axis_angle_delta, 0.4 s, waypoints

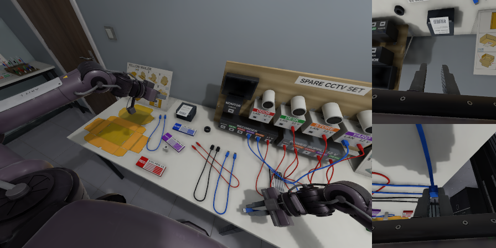R 323 -163 60, -25 59 -76, -92 -39 0, 14. L 554 353 313, 76 -21 -62, 26 97 0, 25. Base. Head 24 46. Camera 128 34 659, 63 28 -72, 41 -91 0

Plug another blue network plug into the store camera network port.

right position: 7.1 -4.0 4.4; rotation: -0.02 -0.02 -1.00 25.1; gripper: 0.0
left position: 0.0 0.0 0.0
base: 0.0 0.0 0.0
